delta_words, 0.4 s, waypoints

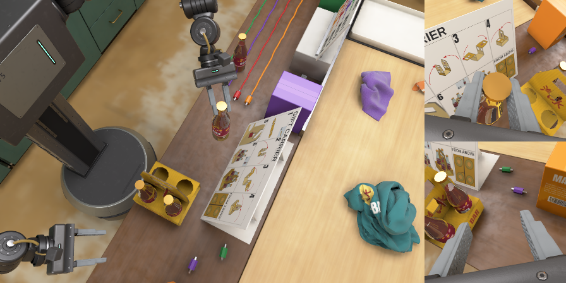R -296 848 57, 76 64 10, 14 0 -99, 58. L 23 766 417, 21 61 -77, -97 0 -26, 27. Base. Camera 1125, 0 92 38, 100 1 0

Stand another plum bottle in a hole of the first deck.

R right 0 L left 84 down 50 near 108 cw 14 close 26 B500500500
